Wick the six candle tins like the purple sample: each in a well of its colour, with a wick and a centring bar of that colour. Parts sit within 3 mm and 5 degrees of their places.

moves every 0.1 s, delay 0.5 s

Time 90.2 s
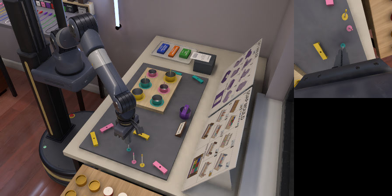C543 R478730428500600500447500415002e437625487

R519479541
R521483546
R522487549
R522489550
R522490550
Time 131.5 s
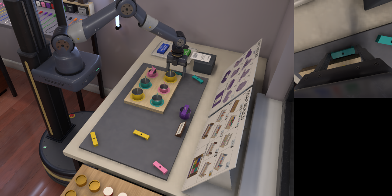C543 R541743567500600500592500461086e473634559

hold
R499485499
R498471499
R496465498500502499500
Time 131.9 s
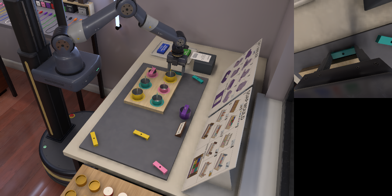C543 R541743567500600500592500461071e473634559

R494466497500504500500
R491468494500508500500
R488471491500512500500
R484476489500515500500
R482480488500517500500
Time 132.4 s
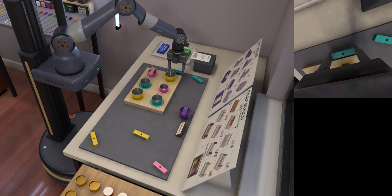C543 R541737567500600500592500461071e471630559

R481484487500518500500
R480487487501518500500
R480490487501518501500
R480492486500519501500
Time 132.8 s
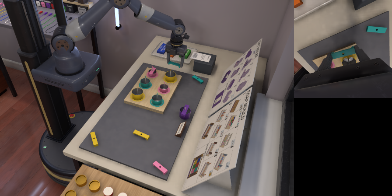C543 R537722564501600500585499447071e463618556

R480494486500519500500
R479495486500519500500
R479496486500519500500
R480497486500519500500
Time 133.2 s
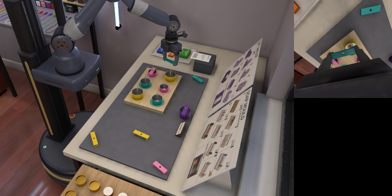C543 R530716559501600500570500429071e458612554

R480498487500519500500
R480499487500519500500
R480499486500518500500
R480499486500518501500
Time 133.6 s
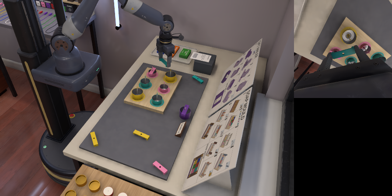C543 R522714553500600500547500412071e452606551

R480500487500519501500
R480502486500519500500
R479503486500519500500
R480505487500519500500
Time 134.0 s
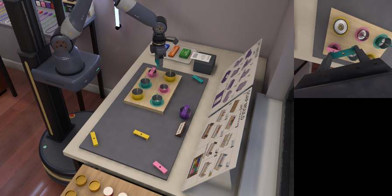C543 R512713546501600500516500401071e445600548

R482509489500517500500
R485512490500514500500
R490514493500509500500
R495516496500504500500
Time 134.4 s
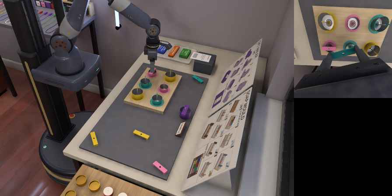C543 R504714540500600500487500401071e441597545

R498511499
hold
hold
hold
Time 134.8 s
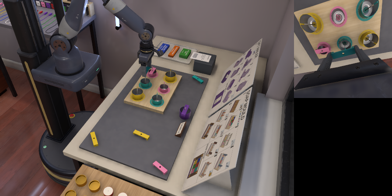C543 R497717536500600500466500406071e440597543

R500500499
R500501499500501500500
R500503500
R499504500
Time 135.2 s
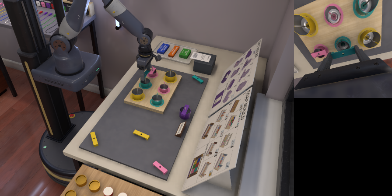C543 R496722535500600500462500407071e442598543

R499505500
R499505499
R499505499
R499505500
R500505500
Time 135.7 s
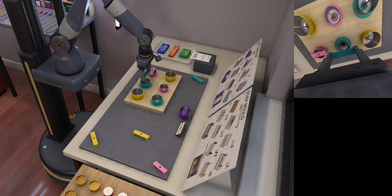C543 R497723535500600500462500408071e443599543

R500504500
R499504500
R499505500
R499505499
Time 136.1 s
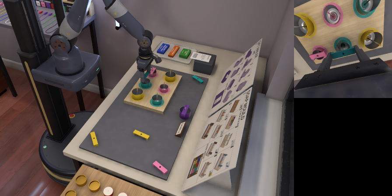C543 R496725535500600500462500408071e444600542

R499505499
R499505500
R499505500
R499505500
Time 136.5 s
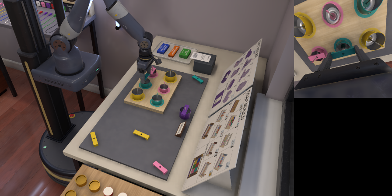C543 R496727535500600500462500408071e446601542

R499505500
R499504500
R499502499
R499501499
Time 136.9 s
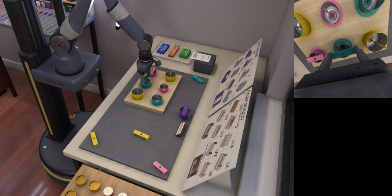C543 R496730535500600500462500408071e448602542

hold
hold
R500500500500500500511
hold
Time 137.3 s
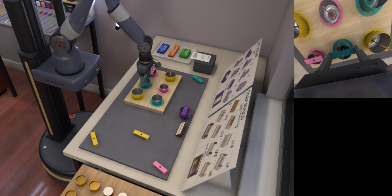C543 R496732535500600500462500408071e449604542

R499499500
hold
hold
hold
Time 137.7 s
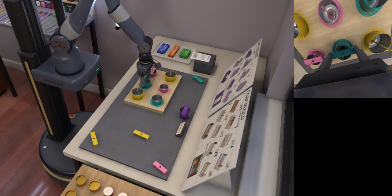C543 R496733535500600500462500408072e449604542

R499486500
R499473500
R501467500
R504468500500498499504
